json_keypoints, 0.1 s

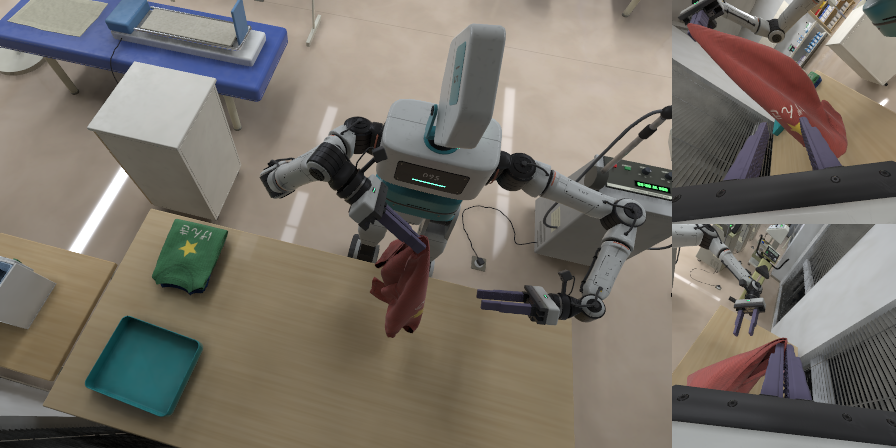R 458 -22 1365, 25 85 -46, 87 1 50, 3. L 436 210 1100, 15 -98 -12, -71 -2 -70, 50. Base. Camera 827 -117 2100, -44 -10 -89, -27 96 2
{"right": {"points": [428.2, -124.4, 1420.4, 448.3, -22.1, 1359.8, 468.3, -21.9, 1371.2]}, "left": {"points": [418.2, 328.0, 1115.1, 410.9, 209.6, 1075.8, 460.5, 210.8, 1124.9]}, "base": [0.0, 0.0, 0.000]}

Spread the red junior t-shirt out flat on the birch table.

{"right": {"points": [426.4, -126.3, 1419.1, 452.2, -24.3, 1360.2, 474.1, -25.7, 1372.6]}, "left": {"points": [417.4, 324.4, 1113.4, 411.8, 205.4, 1075.7, 462.6, 208.4, 1123.6]}}
